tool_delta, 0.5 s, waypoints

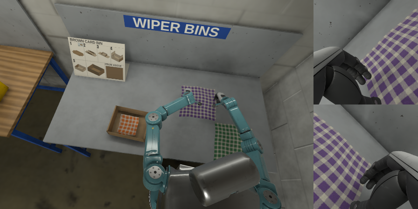R 502 1103 580, 0 100 3, 13 -3 99, 37, tips 15 21 125, 21 73 126, 4 73 125. L 275 1103 609, 0 100 4, -13 4 -99, 37, tips 15 -21 124, 21 -73 125, 4 -73 125. Base. Camera 1978, 4 90 44, 100 -5 0

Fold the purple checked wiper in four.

R500503540504500499499t500500500i500500500m500500500 L500498539496500499499t500499500i500500500m500500500 B500500500
